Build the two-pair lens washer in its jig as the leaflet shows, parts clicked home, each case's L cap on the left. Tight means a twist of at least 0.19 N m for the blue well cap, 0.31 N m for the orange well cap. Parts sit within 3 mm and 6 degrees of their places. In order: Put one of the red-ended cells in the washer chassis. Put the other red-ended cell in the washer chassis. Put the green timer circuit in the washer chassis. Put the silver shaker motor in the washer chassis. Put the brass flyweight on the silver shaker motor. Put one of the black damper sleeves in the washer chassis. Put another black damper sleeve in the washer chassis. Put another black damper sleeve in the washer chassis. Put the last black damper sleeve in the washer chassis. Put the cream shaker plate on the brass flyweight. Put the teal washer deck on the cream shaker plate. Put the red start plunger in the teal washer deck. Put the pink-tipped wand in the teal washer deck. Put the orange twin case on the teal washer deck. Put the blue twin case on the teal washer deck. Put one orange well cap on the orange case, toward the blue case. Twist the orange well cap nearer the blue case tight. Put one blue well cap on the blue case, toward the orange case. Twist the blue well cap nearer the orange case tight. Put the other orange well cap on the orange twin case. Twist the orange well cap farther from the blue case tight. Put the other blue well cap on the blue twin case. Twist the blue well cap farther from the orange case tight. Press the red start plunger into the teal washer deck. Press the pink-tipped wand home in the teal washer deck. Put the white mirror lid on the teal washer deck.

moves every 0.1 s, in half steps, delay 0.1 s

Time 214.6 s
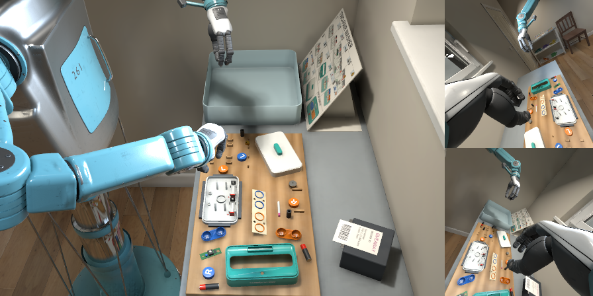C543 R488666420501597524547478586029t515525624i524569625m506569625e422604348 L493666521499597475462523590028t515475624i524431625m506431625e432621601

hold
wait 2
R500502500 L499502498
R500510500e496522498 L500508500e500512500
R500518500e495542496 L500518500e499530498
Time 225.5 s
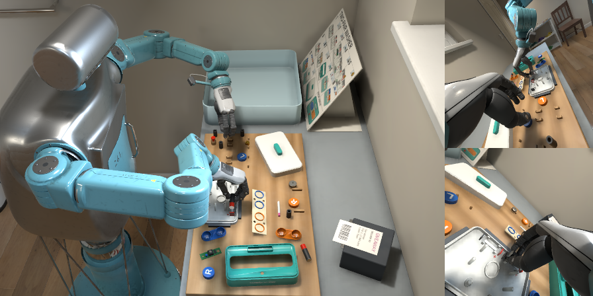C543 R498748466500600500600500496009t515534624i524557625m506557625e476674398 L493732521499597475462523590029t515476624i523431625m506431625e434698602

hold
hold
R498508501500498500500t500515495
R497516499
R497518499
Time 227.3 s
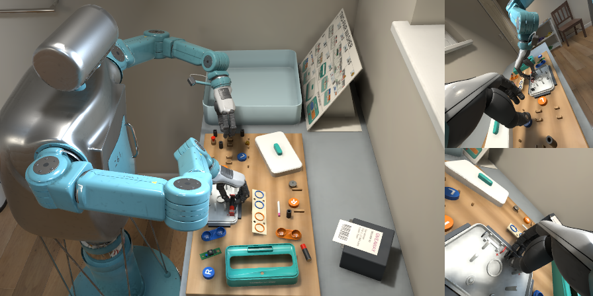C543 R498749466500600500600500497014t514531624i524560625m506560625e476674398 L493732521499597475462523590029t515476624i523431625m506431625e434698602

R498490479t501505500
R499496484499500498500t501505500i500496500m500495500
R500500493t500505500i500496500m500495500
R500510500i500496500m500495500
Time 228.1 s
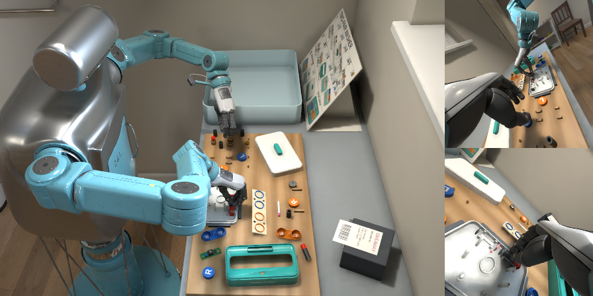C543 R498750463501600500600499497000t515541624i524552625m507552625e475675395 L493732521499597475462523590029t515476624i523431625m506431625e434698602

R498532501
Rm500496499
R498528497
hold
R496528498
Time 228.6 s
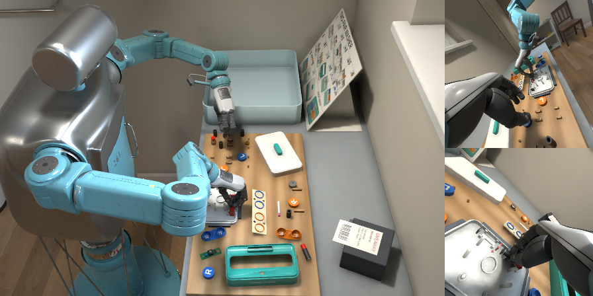C543 R498751463502600500600498497000t514539625i523551625m506552625e475676396 L493732521499597475462523590029t515476624i523431625m506431625e434698602

R496524498e501506504
R496500498e500490500
R501474494e498476489
R527454475501496502500t501503499i500501500m499497499e488464465
R554448452500492500500t500499500i501503501m500503500e478458442
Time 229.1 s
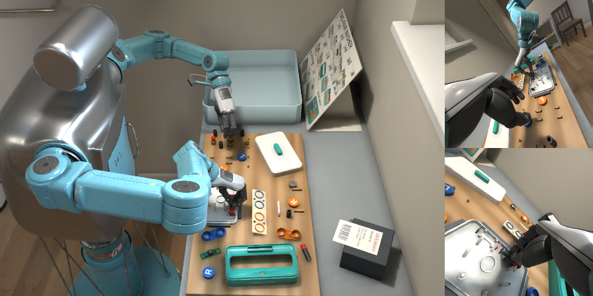C543 R499747462500600499600500497000t515542624i523552625m506551625e474671393 L493732521499597475462523590029t515476624i523431625m506431625e434698602

R577466432500488500500t500496500i501504500m500505500e471470431
R590484423500486500500i501504500m500505500e468484430
R593492419500486500500e471488445
R593492419500486500500
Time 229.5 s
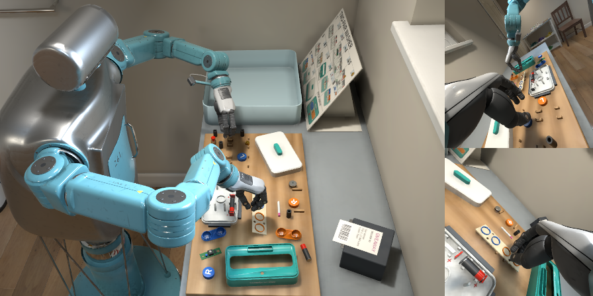C543 R516741447500600499600500506002t515539624i524556625m506556625e468666379 L493732521499597475462523590029t515476624i523431625m506431625e434698602

R593492419500486500500
R591494420500486500500
R587494425501486497500
R575496433501486497500
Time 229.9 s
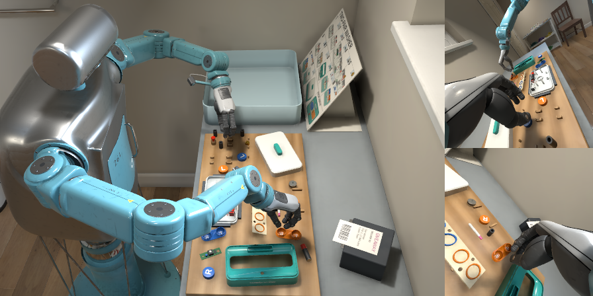C543 R535739430500600500599501516004t515538624i524557625m506556625e465666374 L493732521499597475462523590029t515476624i523431625m506431625e434698602

R558496449499490498500e504500507
R540496466499494498500e506500508
R521496484
R506500494
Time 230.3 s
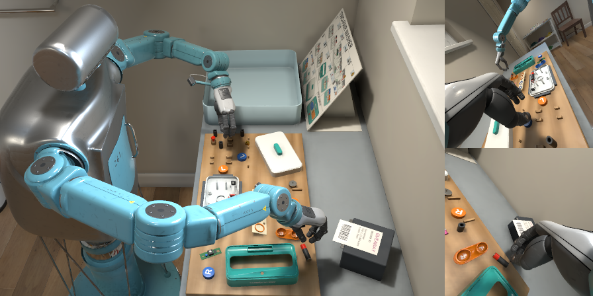C543 R547738420500600500597500523004t515538624i524557625m506556625e466667375 L493732521499597475462523590029t515476624i523431625m506431625e434698602

hold
hold
hold
hold
R497524507499500503500
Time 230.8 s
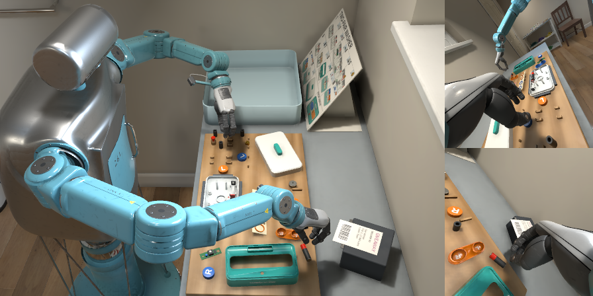C543 R547738420501600500597499523004t515538624i524557625m506556625e466667375 L493732521499597475462523590029t515476624i523431625m506431625e434698602

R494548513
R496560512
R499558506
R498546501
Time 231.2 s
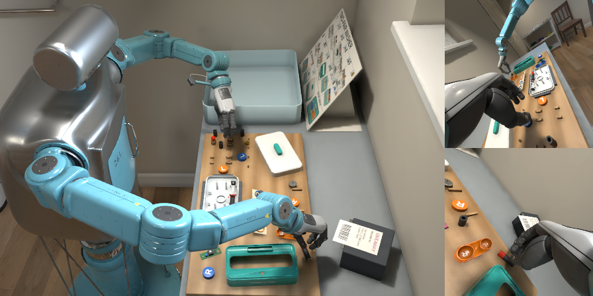C543 R546750422499600500597501523004t515538624i524557625m506556625e468673378 L493732521499597475462523590029t515476624i523431625m506431625e434698602

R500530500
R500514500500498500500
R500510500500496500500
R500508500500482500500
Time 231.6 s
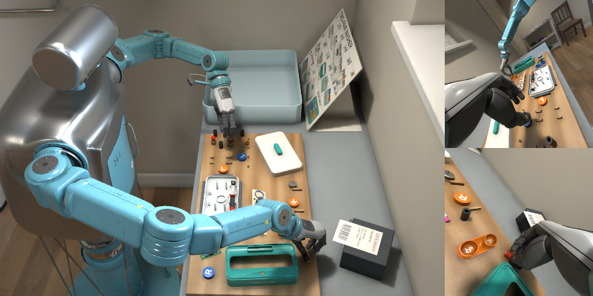C543 R546753422500600500597500524004t514537624i524557625m506556625e468675378 L493732521499597475462523590029t515476624i523431625m506431625e434698602

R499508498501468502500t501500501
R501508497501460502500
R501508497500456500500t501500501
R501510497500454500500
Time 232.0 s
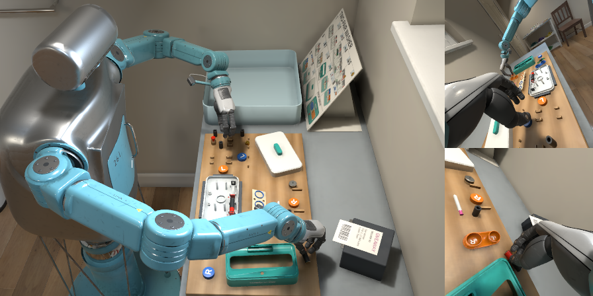C543 R546752422499600500587501549005t516536625i524557625m506556625e467679377 L493732521499597475462523590029t515476624i523431625m506431625e434698602

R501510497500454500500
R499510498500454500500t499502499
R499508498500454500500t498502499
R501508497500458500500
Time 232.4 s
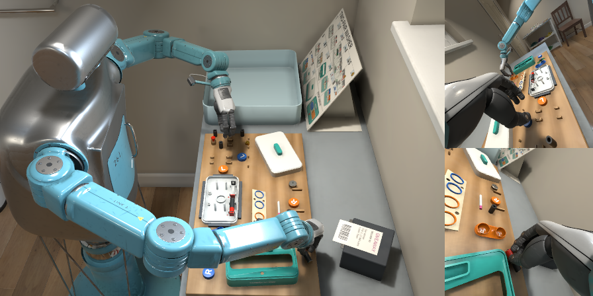C543 R546753422500600499566501575005t517537625i524558625m506556625e467686380 L493732521499597475462523590029t515476624i523431625m506431625e434698602

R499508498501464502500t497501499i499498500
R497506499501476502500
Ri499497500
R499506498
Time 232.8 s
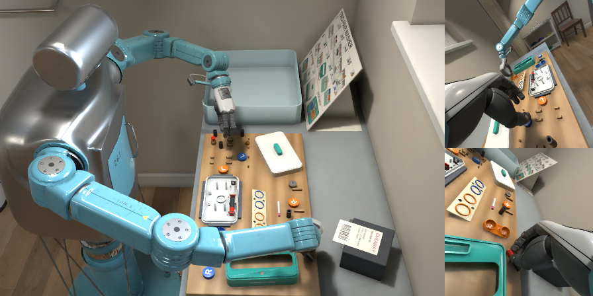C543 R546753422499600500552500585005t516537624i524558626m506556625e469689384 L493732521499597475462523590029t515476624i523431625m506431625e434698602

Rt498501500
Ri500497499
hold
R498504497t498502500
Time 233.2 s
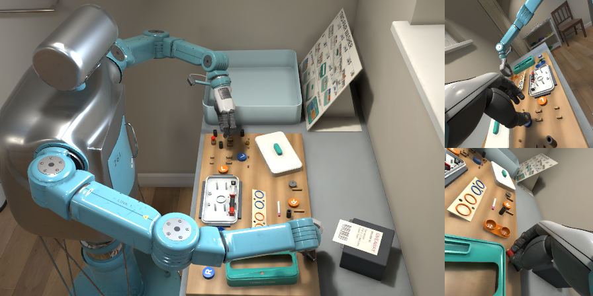C543 R546753422499600500552500585005t515537624i524557626m506556625e469689384 L493732521499597475462523590029t515476624i523431625m506431625e434698602

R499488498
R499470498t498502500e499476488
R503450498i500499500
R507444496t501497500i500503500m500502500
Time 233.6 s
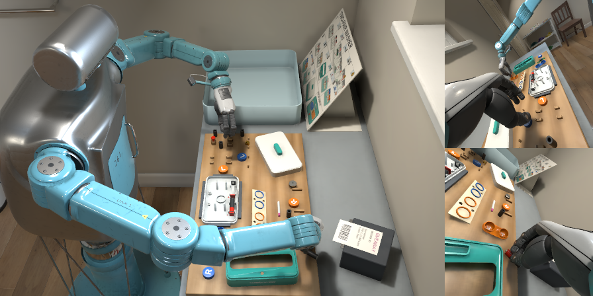C543 R546747421499600500552500585002t513539624i524555625m506556625e469685383 L493732521499597475462523590029t515476624i523431625m506431625e434698602

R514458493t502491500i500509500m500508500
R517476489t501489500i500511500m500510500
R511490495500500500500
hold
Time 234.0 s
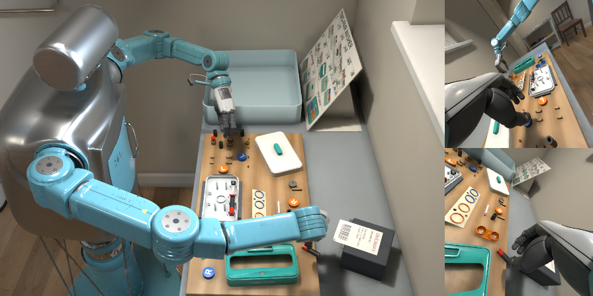C543 R549741420499600500552500585021t515529624i524565625m506565625e471682385 L493732521499597475462523590029t515476624i523431625m506431625e434698602

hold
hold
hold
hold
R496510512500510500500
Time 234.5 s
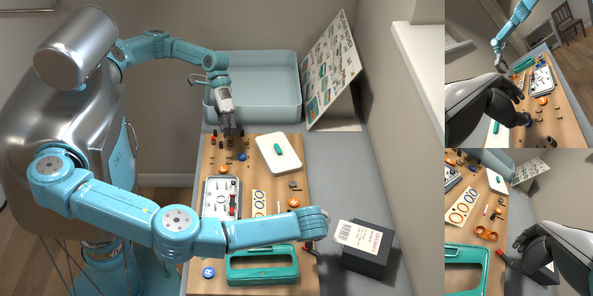C543 R549741420499600500552500585024t515527624i524566625m506567625e471682385 L493732521499597475462523590029t515476624i523431625m506431625e434698602

R492524524499518498500
R491538523499516498500
R493548514502508499500
R497548507502504499500
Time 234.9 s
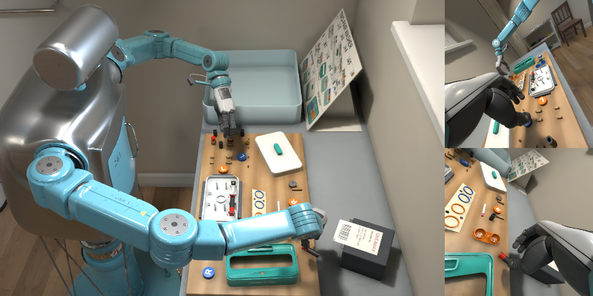C543 R548747424500600499560501580024t515527624i524566625m506567625e469685382 L493732521499597475462523590029t515476624i523431625m506431625e434698602

R499540503
R500530500
R500522500e503506508
R500510500
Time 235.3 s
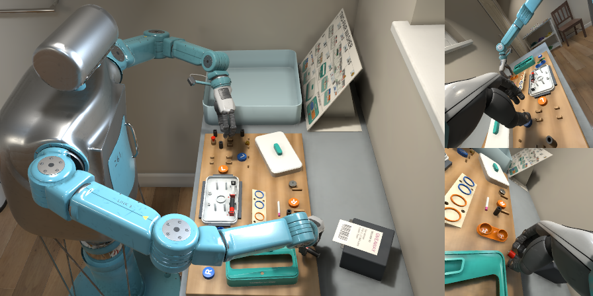C543 R547755425500600500561500579024t515527624i524566625m506567625e469688384 L493732521499597475462523590029t515476624i523431625m506431625e434698602

hold
hold
Rt501504500i500498500m500497500
Rt500506500i500496500m500495500
Ri500496500m500495500
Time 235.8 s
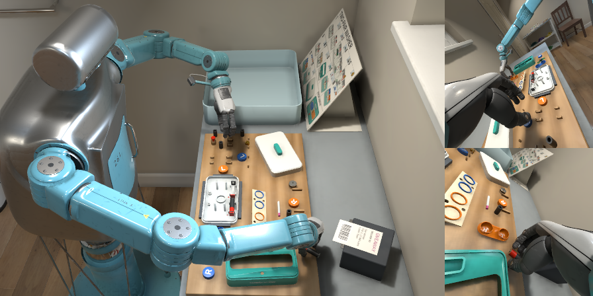C543 R547755425500600500561500579023t515527625i524565625m506565625e469688384 L493732521499597475462523590029t515476624i523431625m506431625e434698602

R500506500t500506500i500495500m500495500
Rt500507499i500495500m500495500
Rt500507499i500495500m500495500
Rt500507499i500495500m500495500
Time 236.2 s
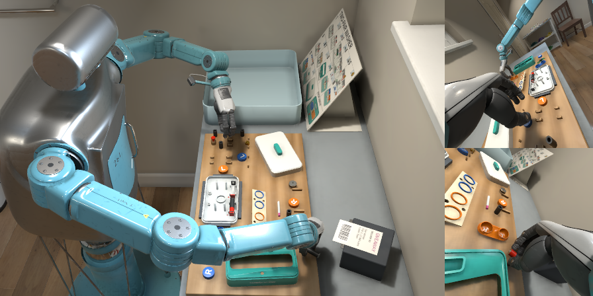C543 R547755424500600500561500579013t515532625i524559625m506559626e469688384 L493732521499597475462523590029t515476624i523431625m506431625e434698602

Rt500503499i500499500m500499499
Rt501509498i499497499m500497498
Rt502515495i499495497m500495496
Rt502518494i499493497m500493497
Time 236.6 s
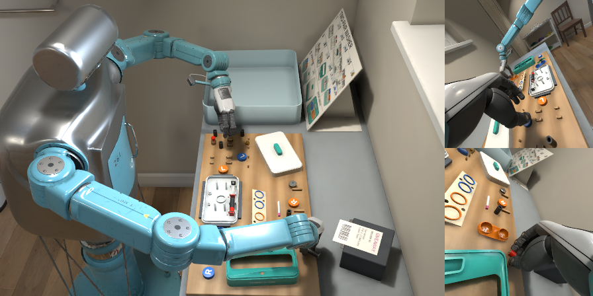C543 R548755425500600500561500579011t515532625i524558626m506558625e469688384 L493732521499597475462523590029t515476624i523431625m506431625e434698602

hold
Rm499493497
Ri498493498m499492497
hold
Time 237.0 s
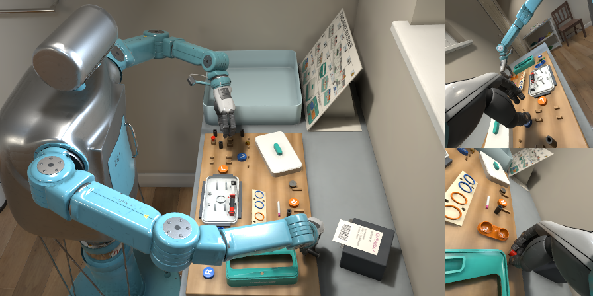C543 R548755425500600500561500579009t515534624i524557625m507558625e469688384 L493732521499597475462523590029t515476624i523431625m506431625e434698602

R500502500
R500486500
R498464501500498500500
R489440509500488500500
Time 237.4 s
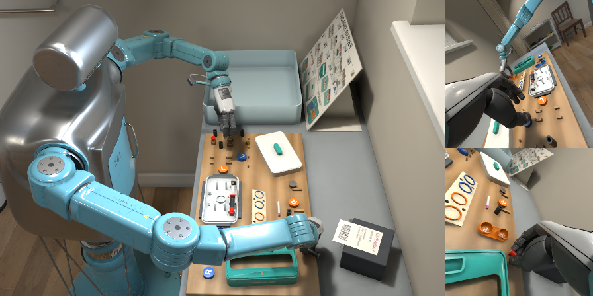C543 R548753425500600500561500579009t515534624i523558625m506557625e469686383 L493732521499597475462523590029t515476624i523431625m506431625e434698602

R476432526500470500500
R456456549500442500500
R436484569501416502500e514502532
R424500580499404503500e518506548
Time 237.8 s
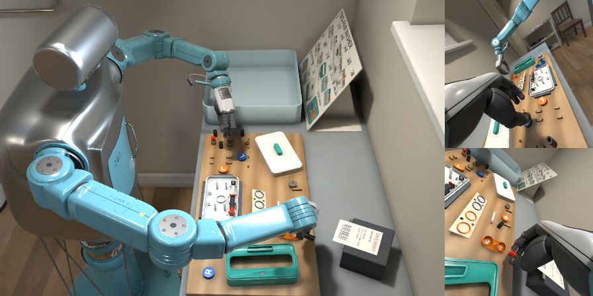C543 R540742432501600500534500594009t515534624i523558625m506557625e470683384 L493732521499597475462523590029t515476624i523431625m506431625e434698602

R423500583500402500500e524506561
R422500581500402500500e527506573
R422500581501402502500e524504583
R423500583499402503500e519502593
